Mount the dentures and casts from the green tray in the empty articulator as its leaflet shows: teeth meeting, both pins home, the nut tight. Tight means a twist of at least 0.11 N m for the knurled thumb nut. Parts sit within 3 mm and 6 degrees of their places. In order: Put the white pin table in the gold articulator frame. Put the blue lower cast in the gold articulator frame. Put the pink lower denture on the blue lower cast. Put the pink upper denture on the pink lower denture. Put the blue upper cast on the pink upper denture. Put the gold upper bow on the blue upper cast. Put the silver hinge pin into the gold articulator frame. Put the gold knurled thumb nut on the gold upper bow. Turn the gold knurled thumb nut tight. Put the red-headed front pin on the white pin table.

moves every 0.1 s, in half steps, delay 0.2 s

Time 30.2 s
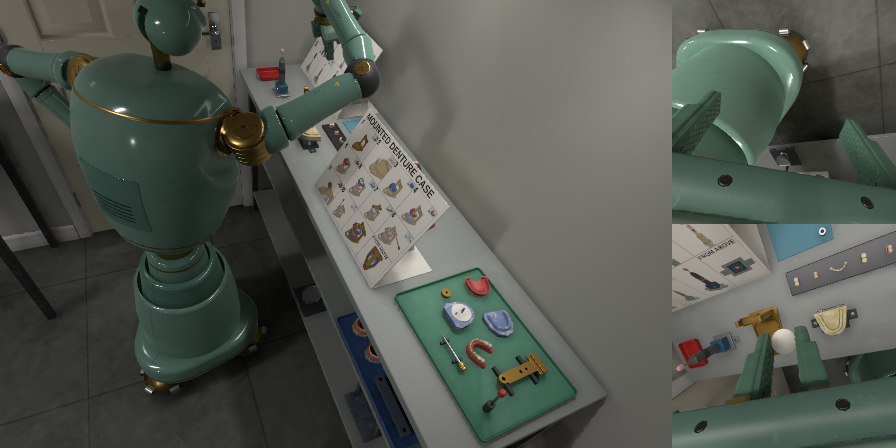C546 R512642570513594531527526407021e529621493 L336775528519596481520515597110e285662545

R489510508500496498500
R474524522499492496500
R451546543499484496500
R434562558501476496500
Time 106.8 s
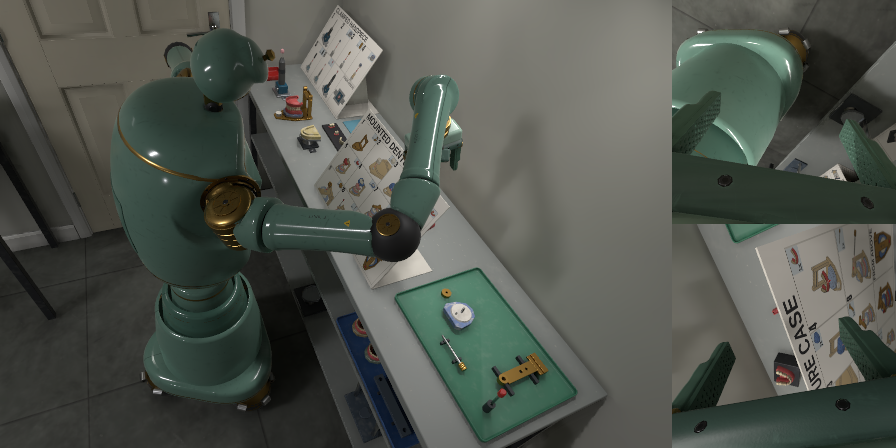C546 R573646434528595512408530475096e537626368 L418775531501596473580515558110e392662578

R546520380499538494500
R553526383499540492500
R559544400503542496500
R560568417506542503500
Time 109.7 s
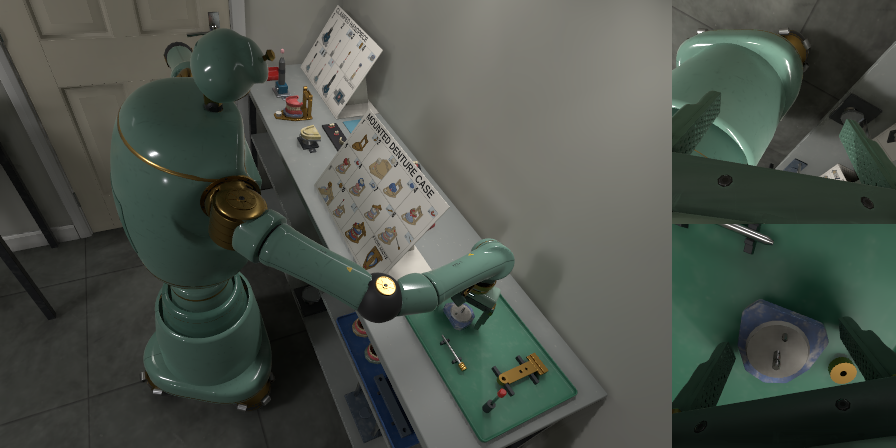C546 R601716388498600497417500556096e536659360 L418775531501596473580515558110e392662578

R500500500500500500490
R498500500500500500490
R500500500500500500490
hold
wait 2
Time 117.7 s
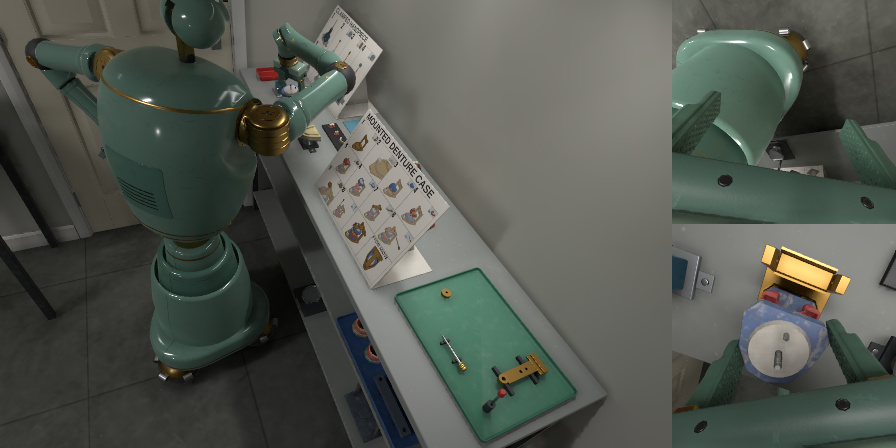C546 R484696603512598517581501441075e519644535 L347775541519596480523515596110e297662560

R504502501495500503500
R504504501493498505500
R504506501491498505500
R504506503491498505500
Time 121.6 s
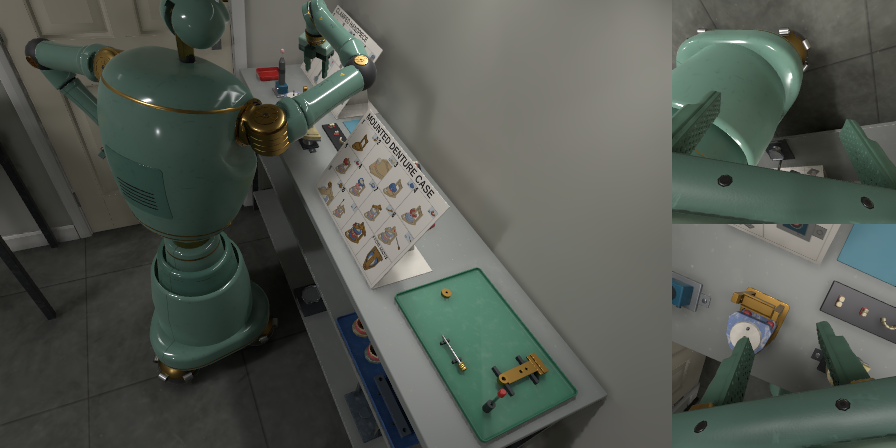C546 R509668595509596526584507447048e534631518 L347775541519596480523515596110e297662560

R599464463506498489500
R593476464500498490500
R569488473497500493500
R543494483499500496500
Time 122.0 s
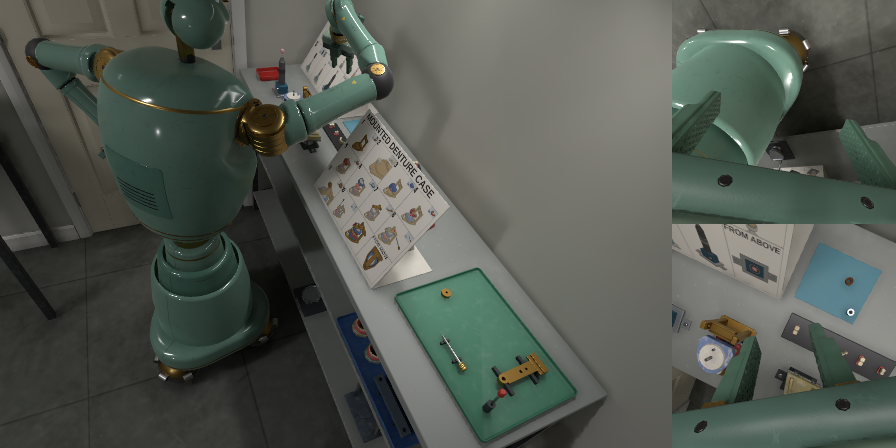C546 R530660587515594531586503449045e542628505 L347775541519596480523515596110e297662560

R519498493
R507500497498500498500
hold
R500498500
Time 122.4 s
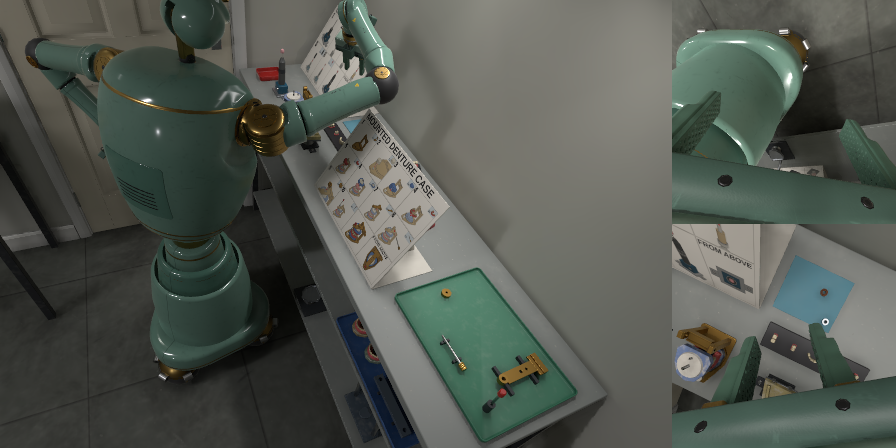C546 R535659585516594531586502449045e543628502 L347775541519596480523515596110e297662560

R500498500
B499497495
B496490487
B493483477
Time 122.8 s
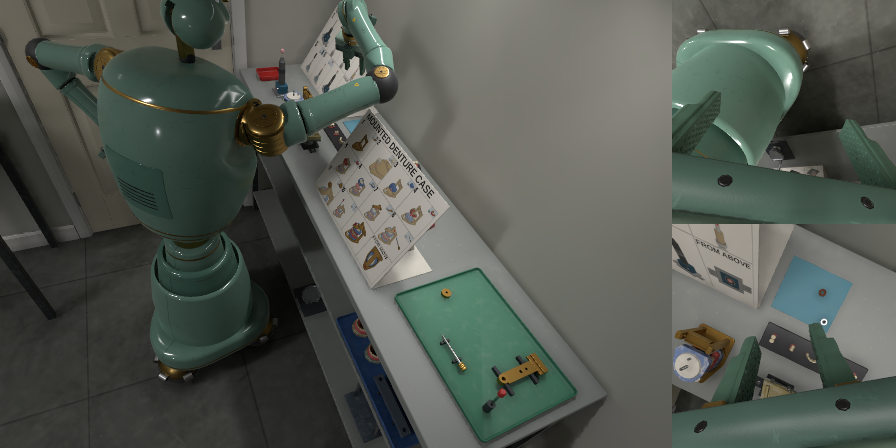C546 R536659584517594530586500448045e543628501 L348775542519596480523515596110e298662560

B490477467
B486471458
B484465451
B482460444
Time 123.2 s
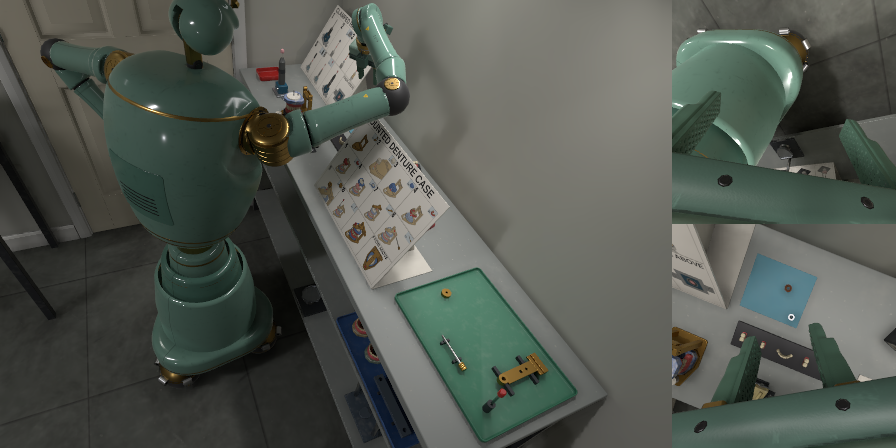C546 R552660564520594528581500441045e551628481 L360775539517596478532515594110e312662562

B479456438
B477453434
B477451431
B476451430
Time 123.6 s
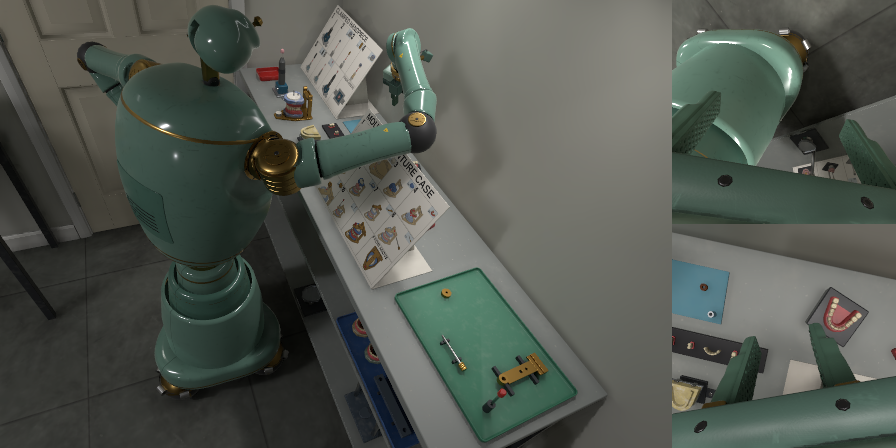C546 R576660521525594524569501427045e561628439 L384775530513596476548515586110e340662562

B476451429
B476451430
B478453434
B480457439
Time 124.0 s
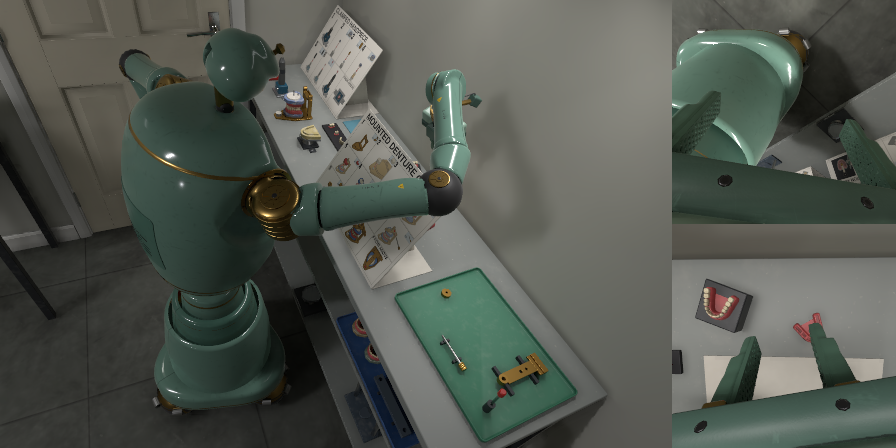C546 R595660466529594519552501415045e562628389 L408775516507596474565515575110e372662556

B481460443
B483465450
B487471459
B490476467
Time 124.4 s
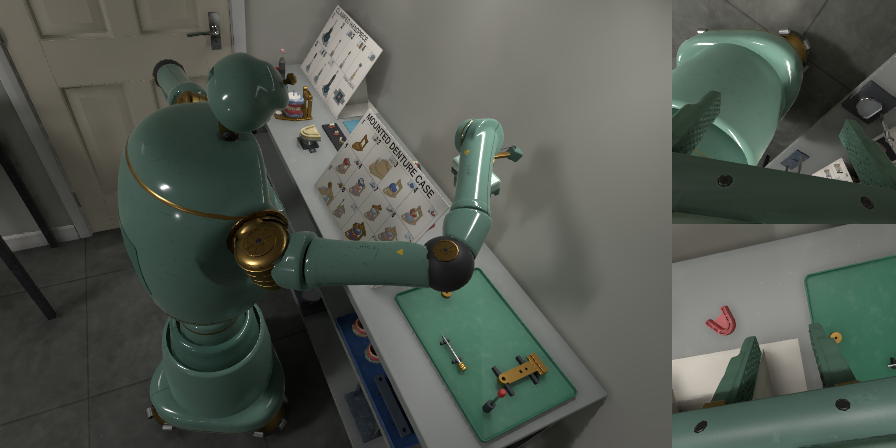C546 R601660420532594514537501407045e556628350 L425775500503596473576515563110e397662546

B493483476
B496490486
hold
hold
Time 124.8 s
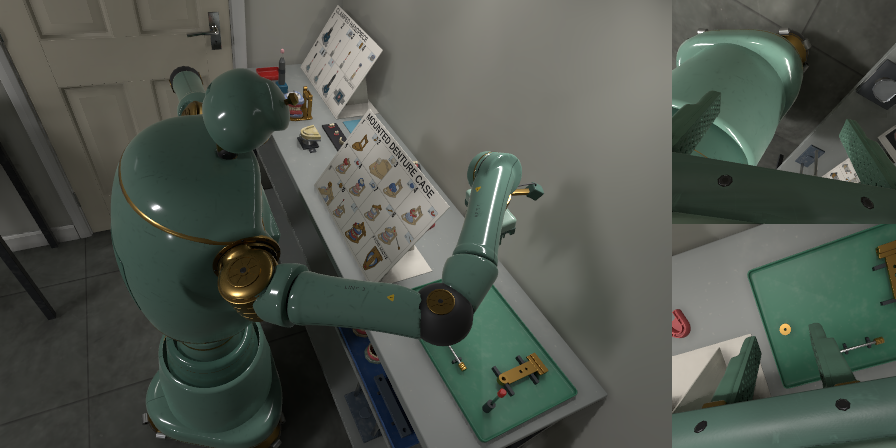C546 R601660399533594511530501405045e551628333 L432775492501596473581515557110e407662540

hold
hold
hold
hold
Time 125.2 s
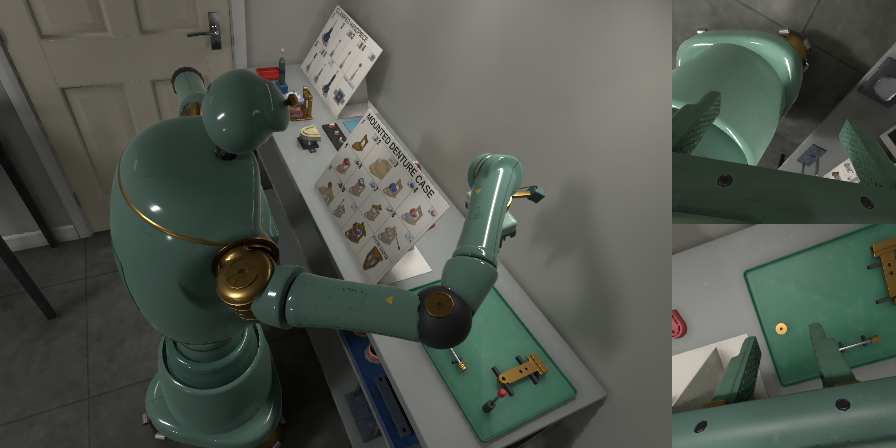C546 R601659399533594511530501405045e551628332 L432775492501596473581515557110e407662540

hold
R508508487
R519520471
R533540445498498500500
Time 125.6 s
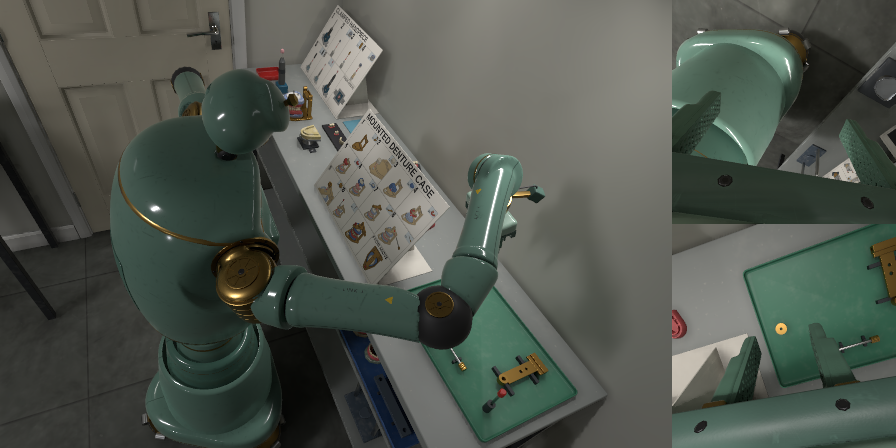C546 R602660398533594511530501405045e551628332 L432775492501596473581515557110e407662540

R547554424496496497500
R555562412493496495500
R558564406489498494500
R560568406490498496500
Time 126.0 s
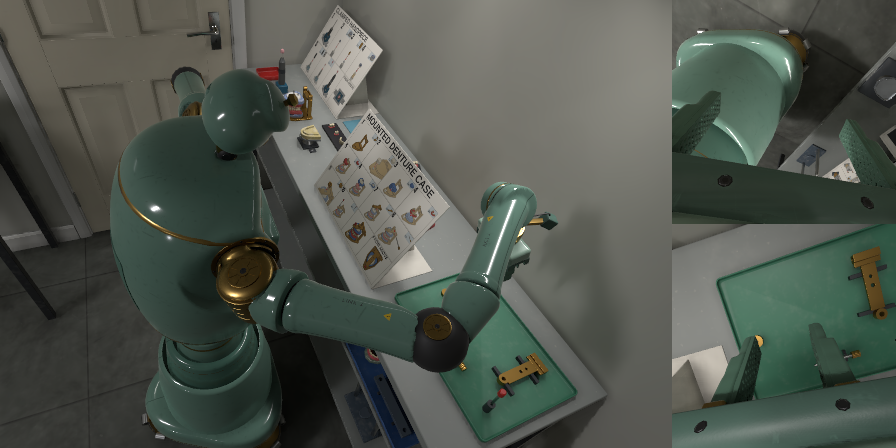C546 R611671384534594509532497405045e550635324 L432775492501596473581515557110e407662540

R559570410496496497500
R556572414504494499500
R552576419510494500500
R543580432510494500500
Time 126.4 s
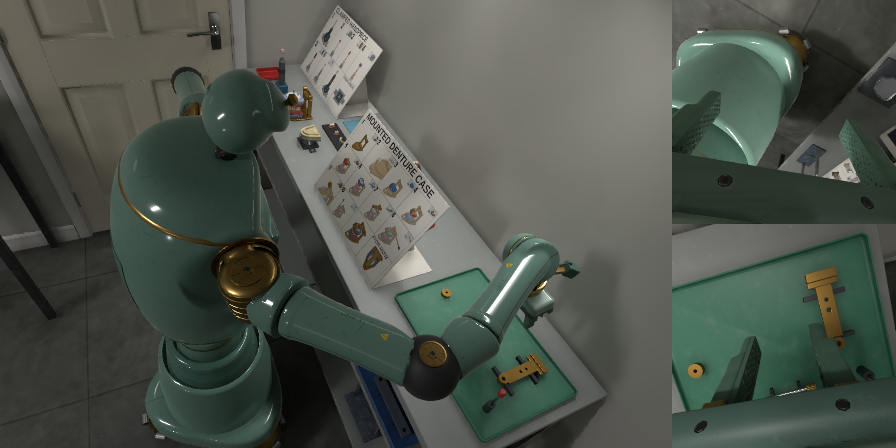C546 R624686364535593507534494406045e548643317 L432775492501596473581515557110e407662540

R535578447508494499500
R521564469506498499500
R508546487
R500522498
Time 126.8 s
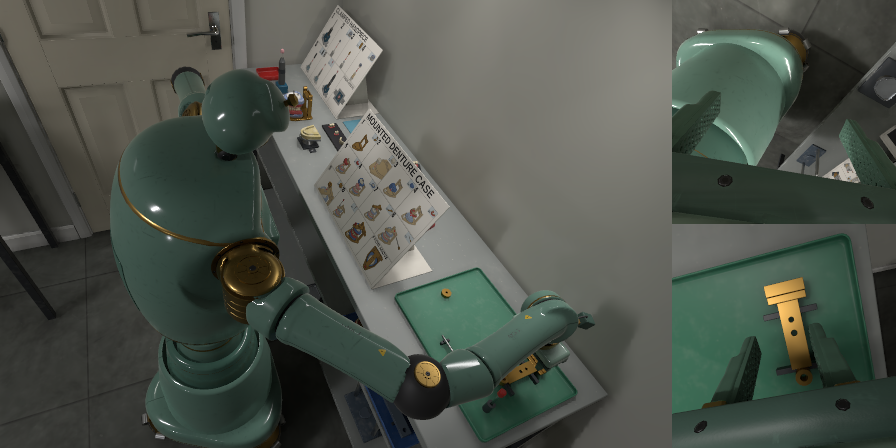C546 R631702352535593514538500407045e547651315 L432775492501596473581515557110e407662540

R500506500
R500500502
hold
R500500502500498500500
R506506503
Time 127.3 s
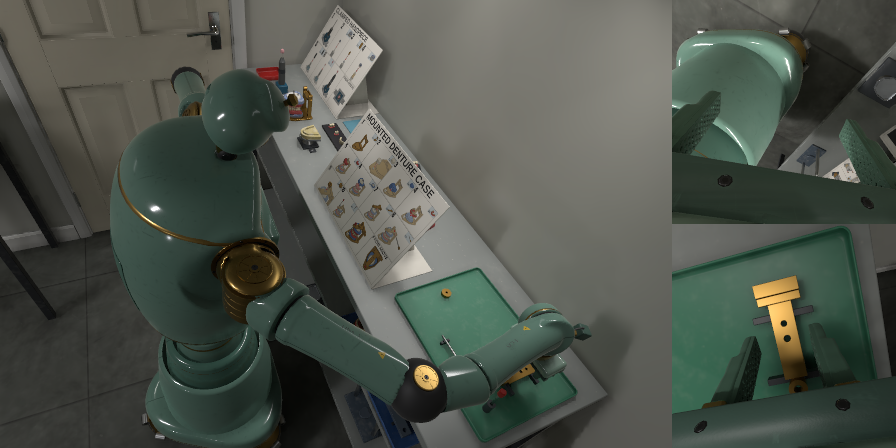C546 R632705352535593514537500407045e547652315 L432775492501596473581515557110e407662540

R512514504500496500500
R510526504
R504532503
R500532500
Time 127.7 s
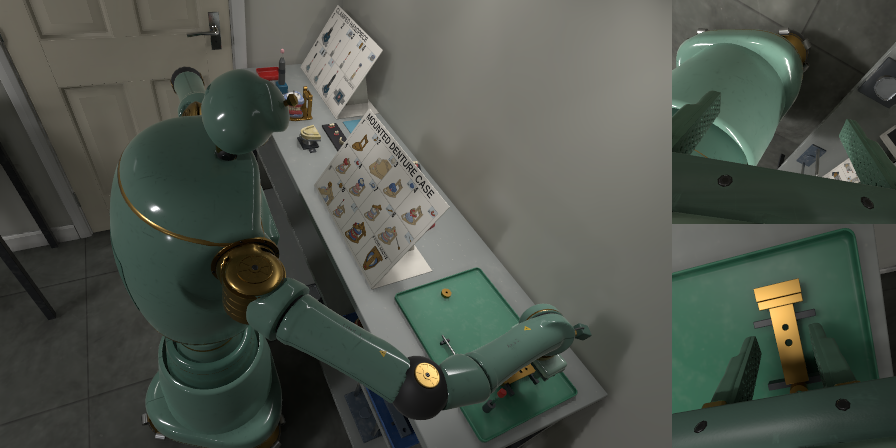C546 R633707353535593515539500408045e548654318 L432775492501596473581515557110e407662540

R498528500
R498516500502500500500
hold
R500498500500500500500
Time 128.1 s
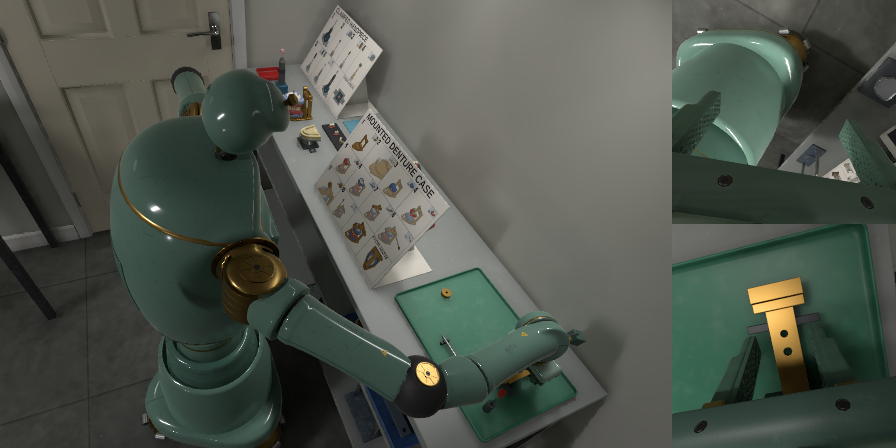C546 R634714353535593514539500408045e548657318 L432775492501596473581515557110e407662540

R500498500500500500460
R500498500500500500460
R498500500500500500466
R498500500
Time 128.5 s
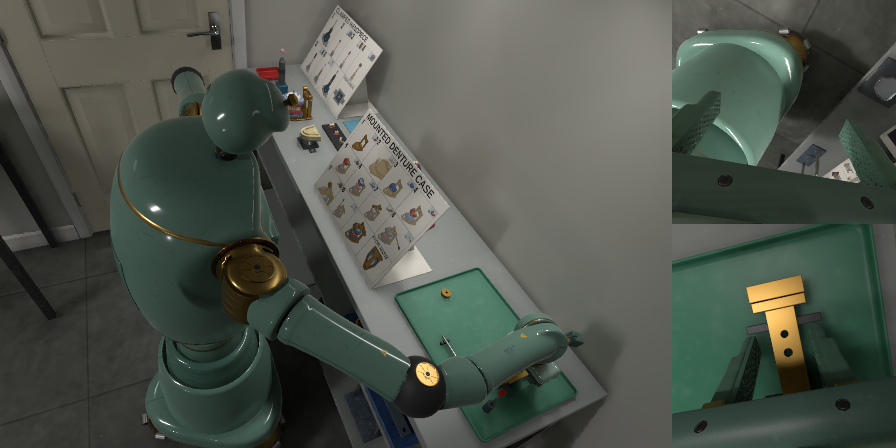C546 R634714353535593515539500408025e548657318 L432775492501596473581515557110e407662540

hold
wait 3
R500486500
R500466498
R500438500498502500500
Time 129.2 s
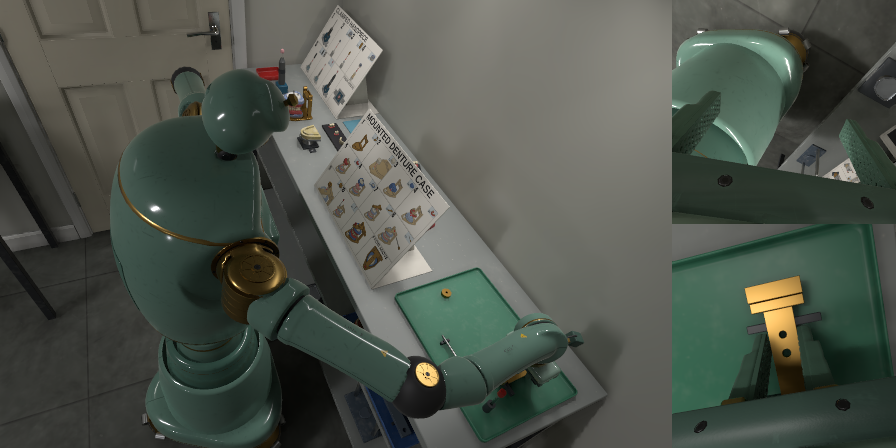C546 R634714353535593515539500408025e548656318 L432775492501596473581515557110e407662540

R498414502496506499500
R493392505494510499500
R487380508492512499500
R478376513490514498500
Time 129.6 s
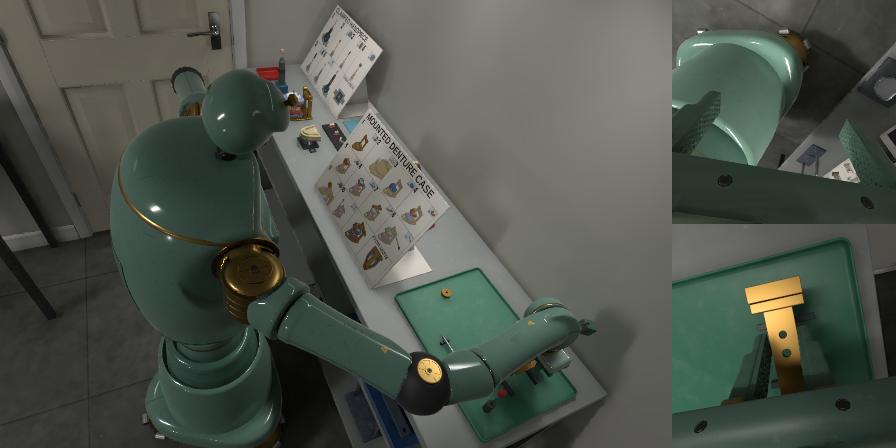C546 R633697353535593512536498407025e548649317 L432775492501596473581515557110e407662540

R469380519492516499500
R459382528494516499500
R452388535498516502500
R444396546504516503500
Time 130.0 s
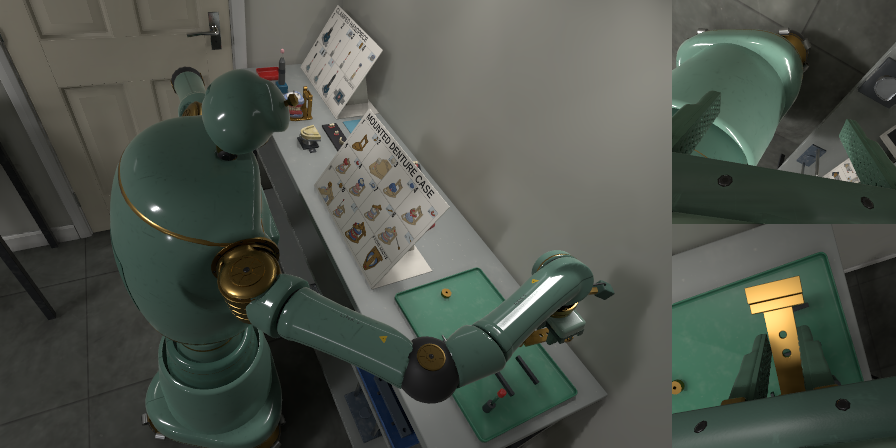C546 R626672357537593503525493404025e547637318 L432775492501596473581515557110e407662540

R438406555508516503500
R436416569510516504500
R438426583512516504500
R444442598514516504500
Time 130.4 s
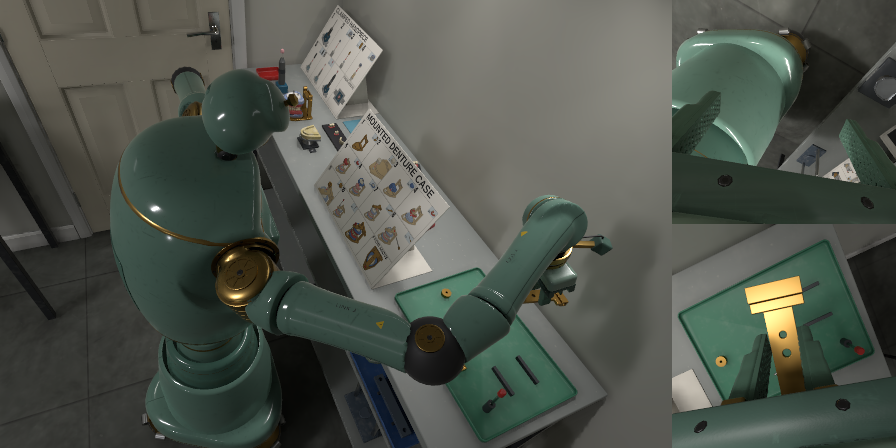C546 R616654367535594503515497401025e546629320 L432775492501596473581515557110e407662540

R450456609515516505500
R458470611515514505500
R465480606514514504500
R475490581510510502500
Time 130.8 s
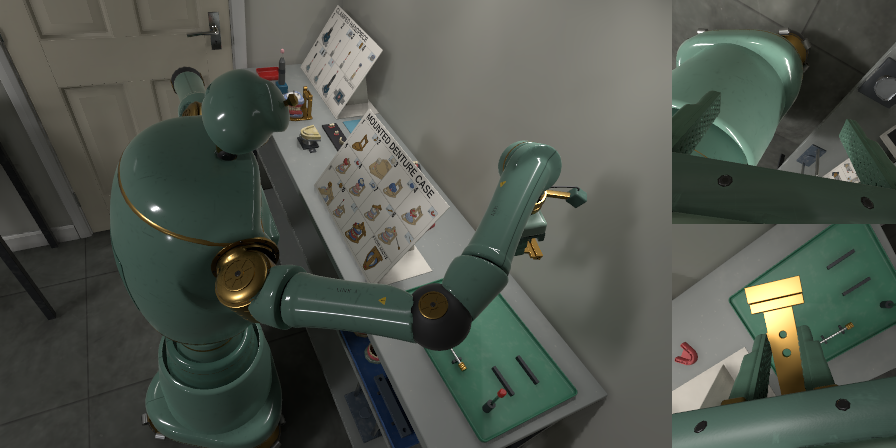C546 R604643391532594509503509400025e549621332 L432775492501596473581515557110e407662540

R483496554508506501500
R492498525
hold
hold
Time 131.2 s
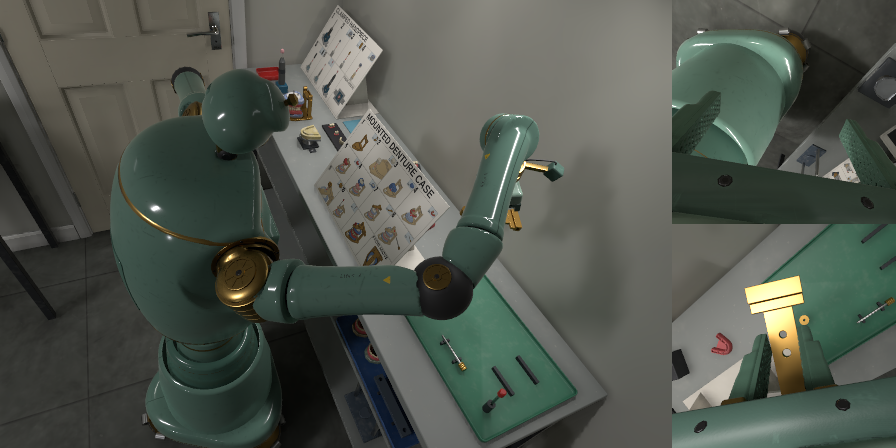C546 R600641404531594512497514401025e551620340 L432775492501596473581515557110e407662540

hold
hold
hold
R499498496
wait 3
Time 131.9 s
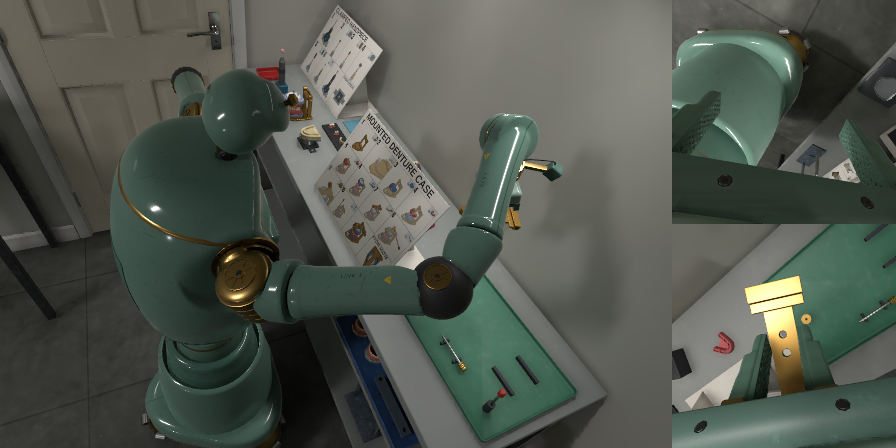C546 R600642403531594513497514401025e551620340 L432775492501596473581515557110e407662540

hold
B501504506
B504511517
B507518529
B509526540
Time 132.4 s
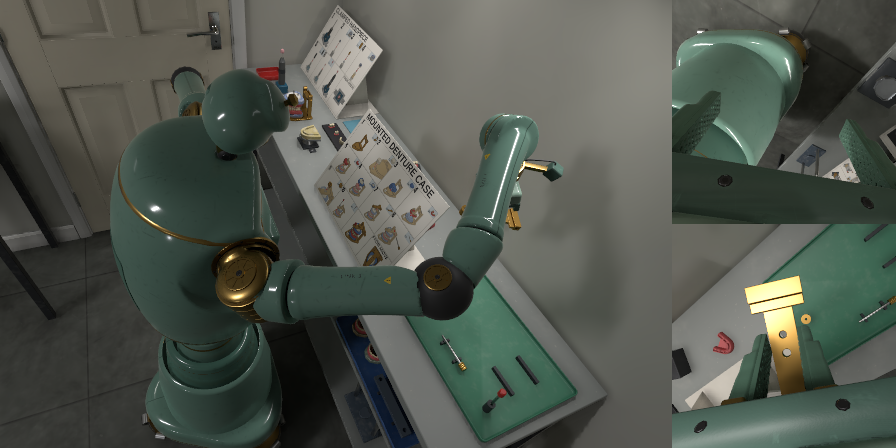C546 R600642404531594513498515401025e551620341 L432775493501596473581515557110e406662540

B511533551
B513538560
R497496504 B514543567
B515548573
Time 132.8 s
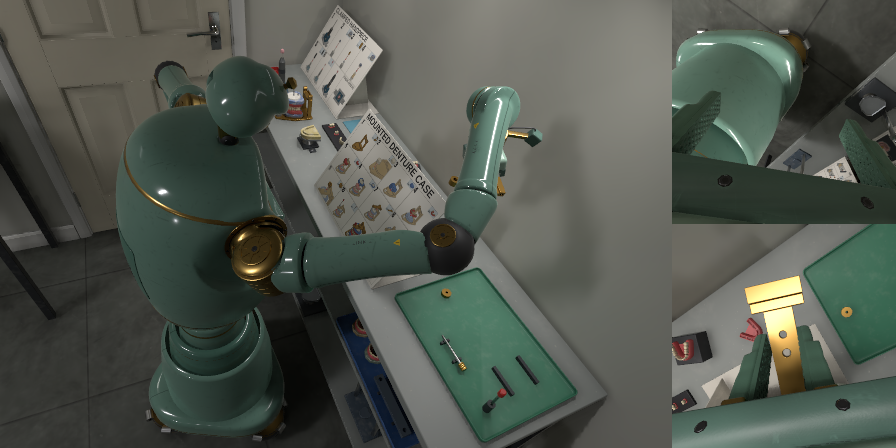C546 R598642440529594517511514402025e559620376 L419775504505596473572515568110e384662549

B516550577
B516551579
B516551579
B515550576
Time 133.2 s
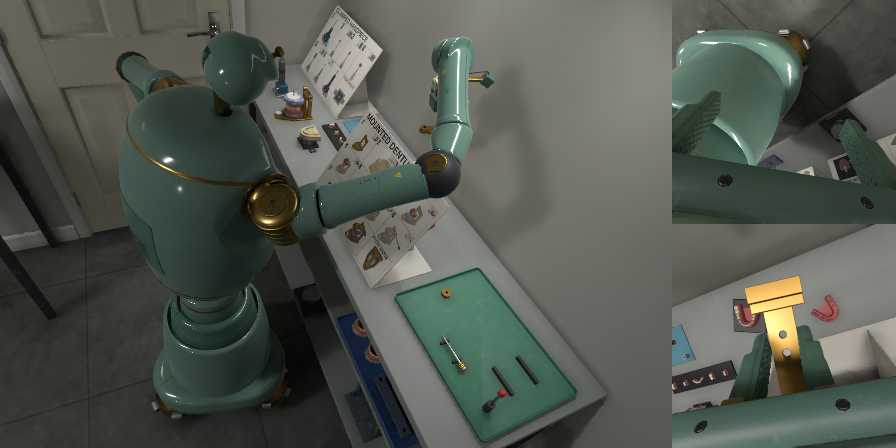C546 R584642496525594523532514406025e559620426 L395775520510596475556515582110e350662555

B515547572
B514542565
B512537558
B510532548
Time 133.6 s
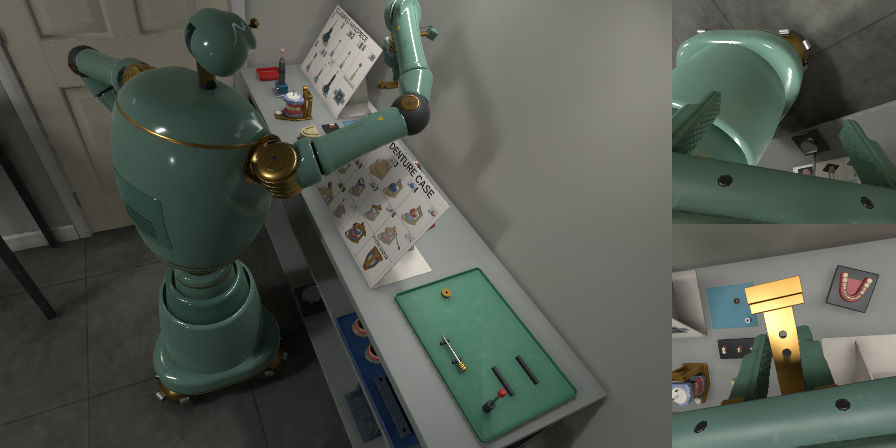C546 R557641547519594528552514416025e550620472 L369775529516596478536515592110e318662554

B509525537
B506517526
B503508514
hold
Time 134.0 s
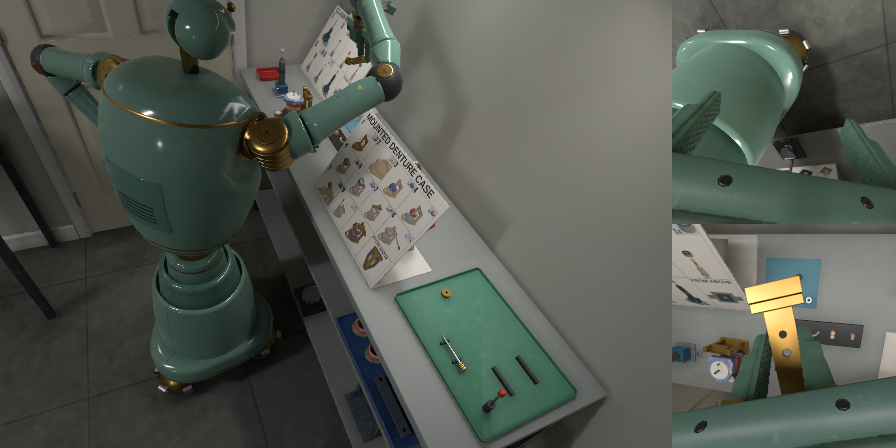C546 R538641573516594530562514423025e542620493 L353775532519596480525515596110e303662551

hold
hold
hold
hold
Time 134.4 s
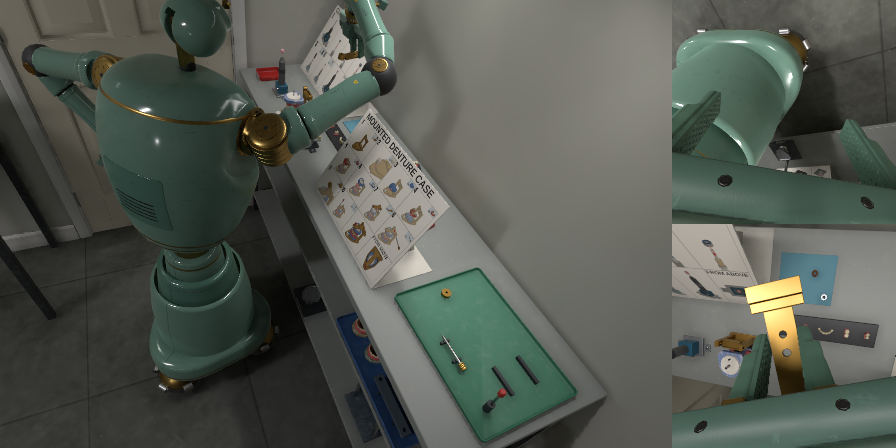C546 R534642577515594530564514424025e540620497 L350775531519596480522515596110e299662550

hold
hold
hold
R498498500
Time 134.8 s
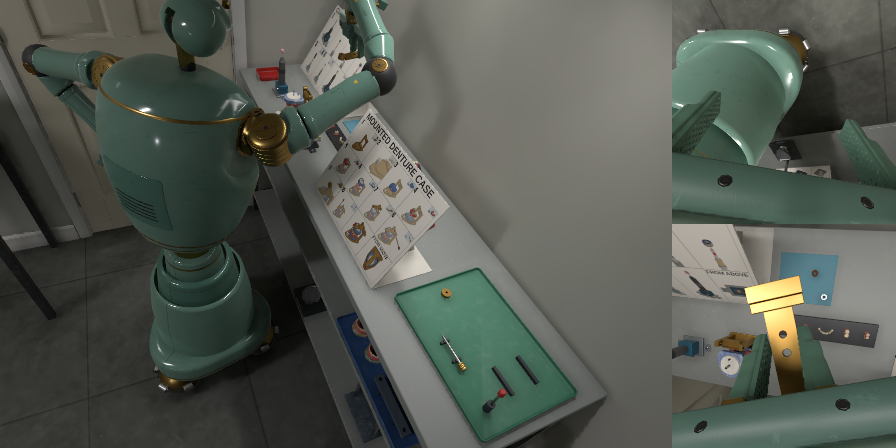C546 R534642577515594530564514424025e540620497 L350775532519596480523515596110e300662550

R489506504
R476516510500504500500
R454532523500506500500
R432546534502508502500
R416558541505510509500
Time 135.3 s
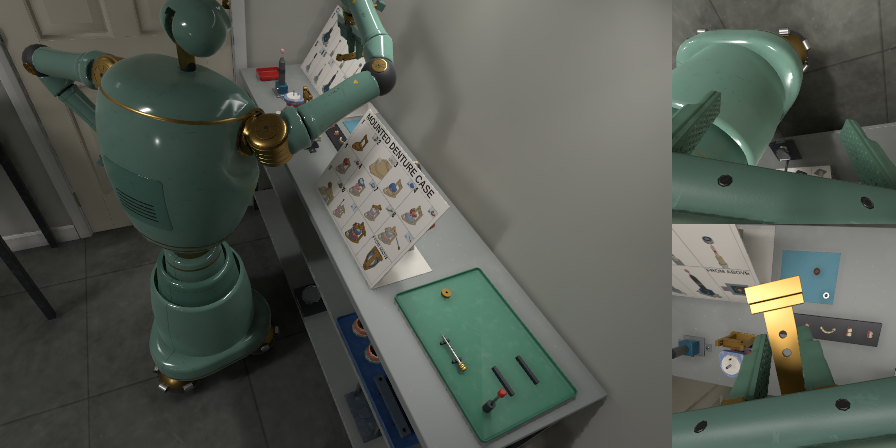C546 R531644579516594530562514423025e539622501 L350775532519596480523515596110e300662550

R414560545508512513500
R412562544509514518500
R410562544508514515500
R414562543501516504500
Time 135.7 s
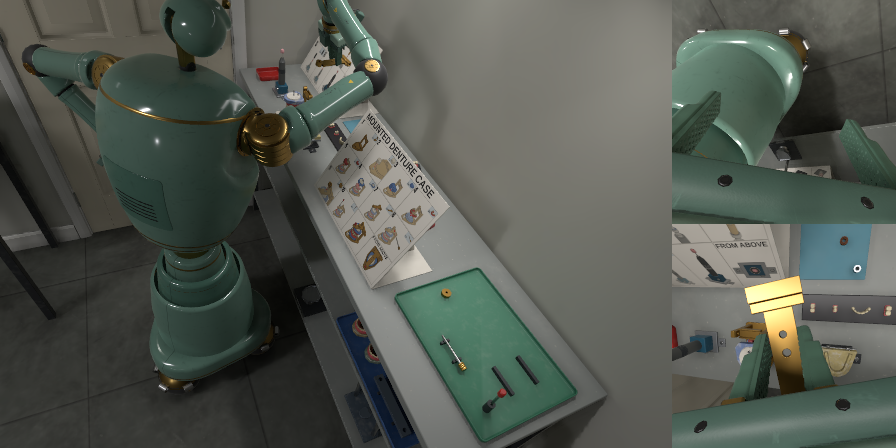C546 R514657589512594532555520419025e534630511 L350775532519596480523515596110e300662550

R420566542493518491500
R427568537485520477500
R432570534481520469500
R443568527484516471500
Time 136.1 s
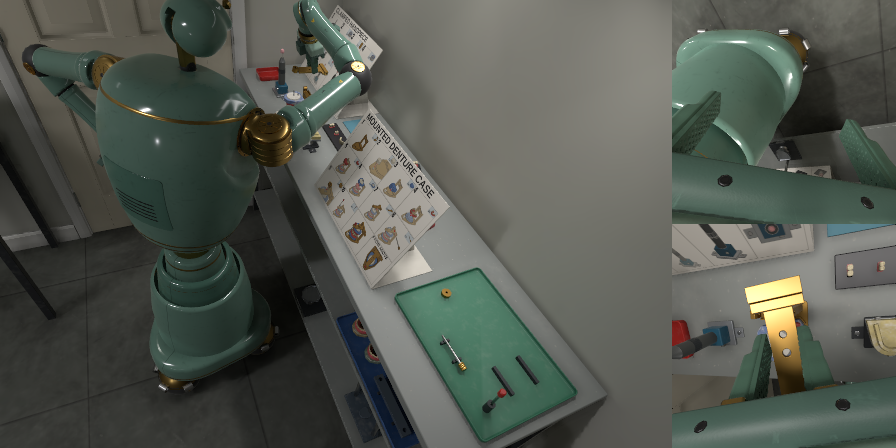C546 R497671598516595528544518412025e520635525 L350775532519596480523515596110e300662550

R456564521489512480500
R476552510
R491536503
R500518500e500504500
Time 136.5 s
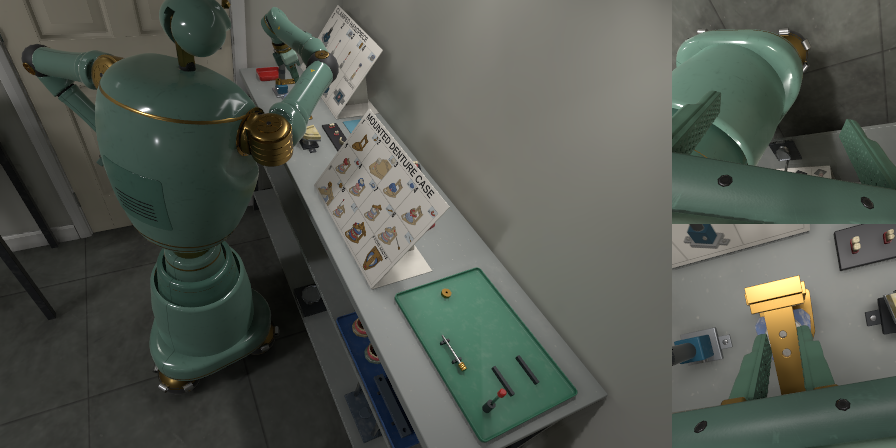C546 R485686604535593514535501406025e502639535 L350775532519596480523515596110e300662550

hold
hold
hold
hold
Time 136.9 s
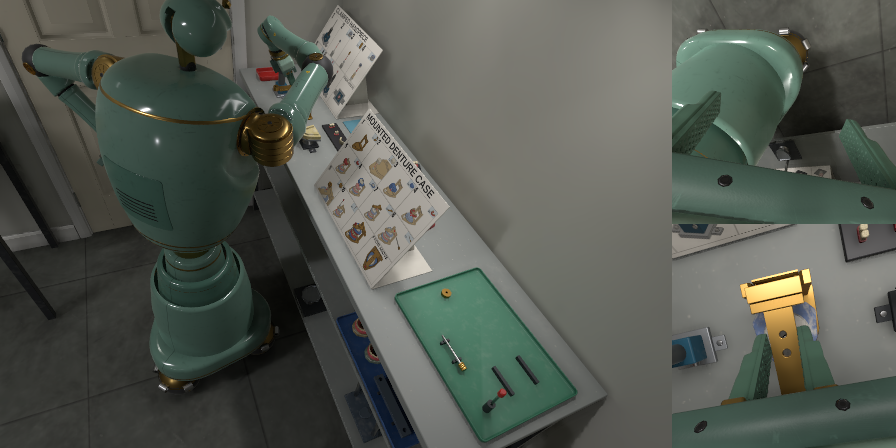C546 R485690605535593514535501406025e502639535 L350775532519596480523515596110e300662550

R504498499
R508502501500500498500
R510504502
R510504502
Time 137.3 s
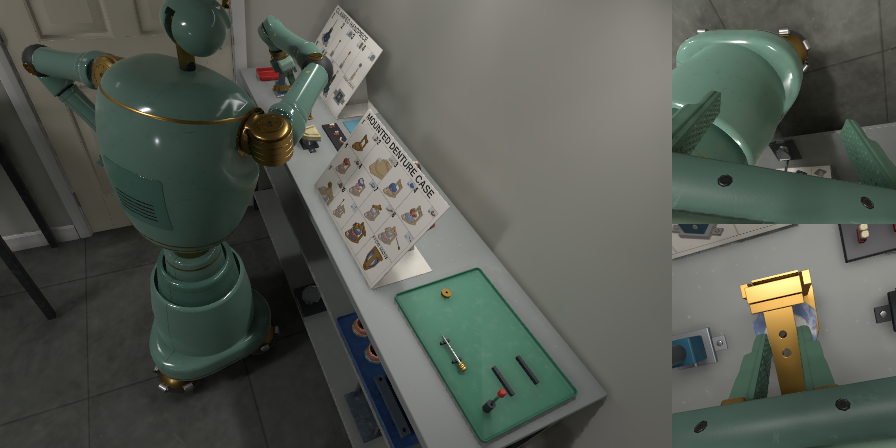C546 R486690605535593514535501406025e502639535 L350775532519596480522515596110e300662550

R508504501500502500500
R506506501
R502508500
R500510500
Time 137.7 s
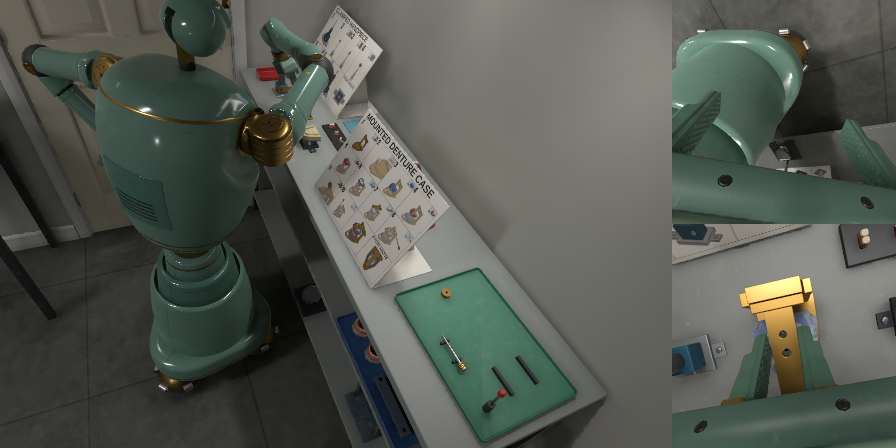C546 R488692605536592514534501406025e502640535 L350775532519596480523515596110e300662550

R500510500
R500510498
R498508498
R498508498
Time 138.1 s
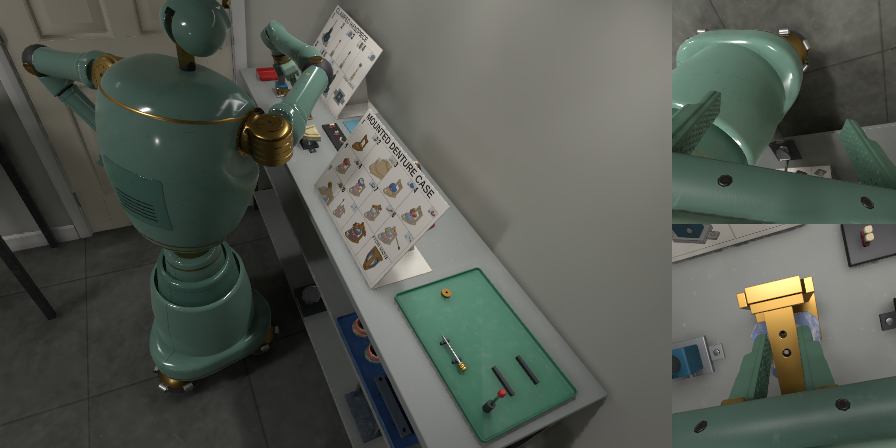C546 R488694605536592514534501406025e502642535 L350775532519596480523515596110e300662550

R498510498
R500510498
R500510500
R500508500
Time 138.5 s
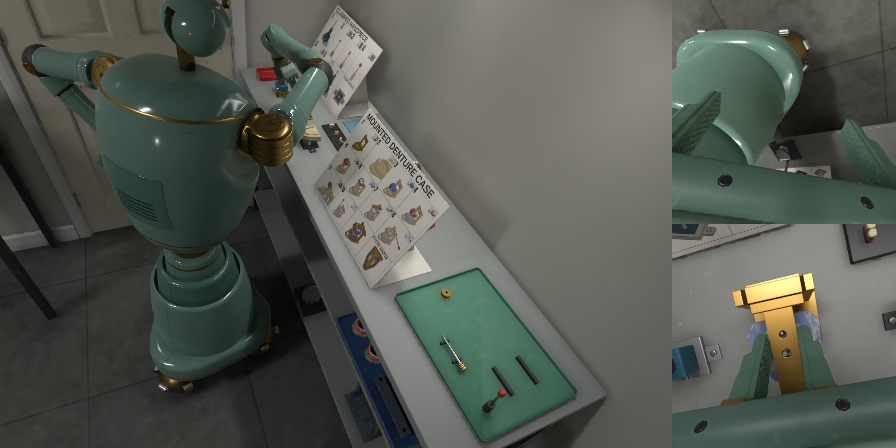C546 R488697605536592514534501406025e503643535 L350775532519596480523515596110e300662550

hold
R500502498
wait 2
R500500498498500500513
R500498498
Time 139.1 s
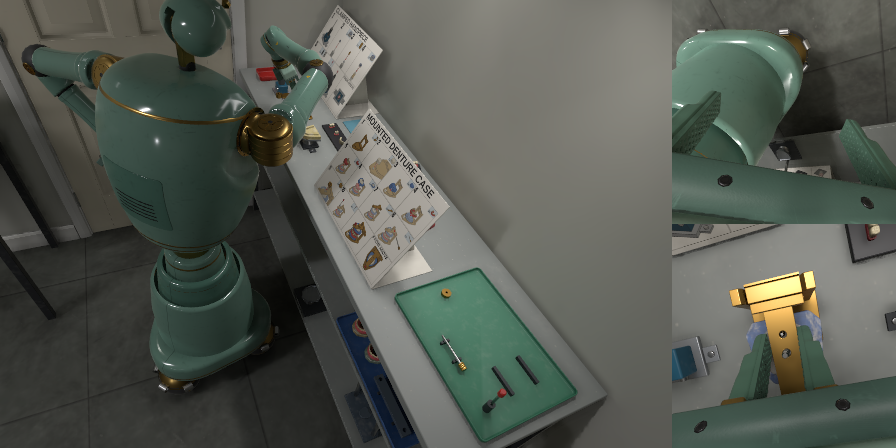C546 R488698605536592514534501406025e502644535 L350775532519596480523515596110e300662550

R500496500
hold
hold
hold
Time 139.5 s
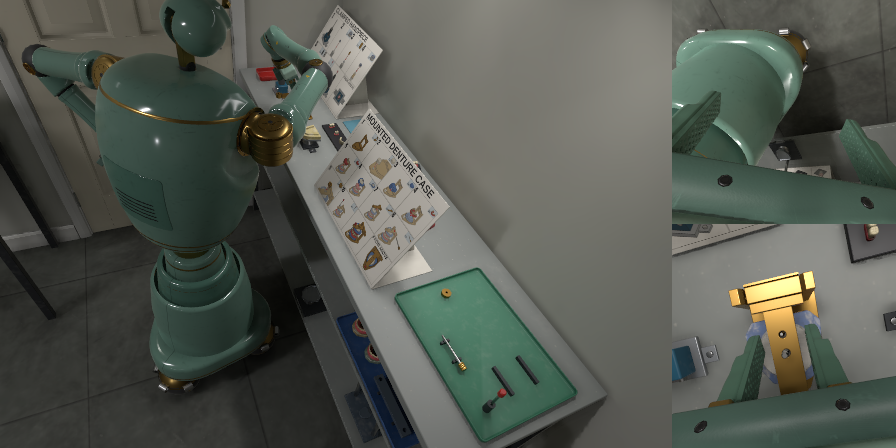C546 R488698605536592513534500406038e502644535 L350775532519596480523515596110e300662550

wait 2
R496484497
R491468494500498500500
R484444483500494502500
R485428469499486506500
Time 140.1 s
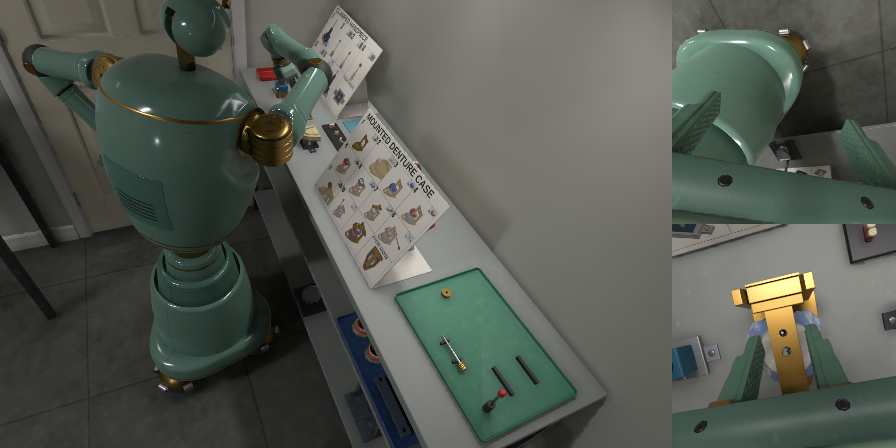C546 R487694605536592513535500406038e502642535 L350775532519596480523515596110e300662550

R491418446500472514500
R496418422500460522488
R505422408502452523500
R510430400505446521500
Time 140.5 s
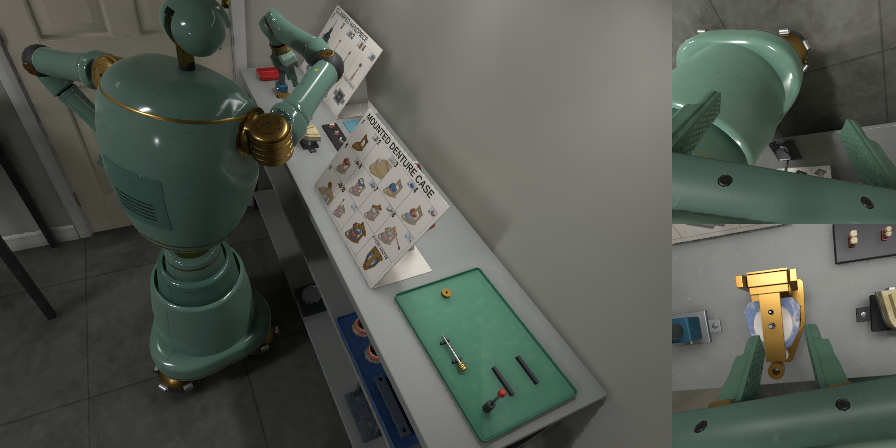C546 R484678595524595520552505415038e515632528 L350775532519596480523515596110e300662550

R519436396504442513500
R529442395504440503500
R545454400499442492500
R557466412495446483500
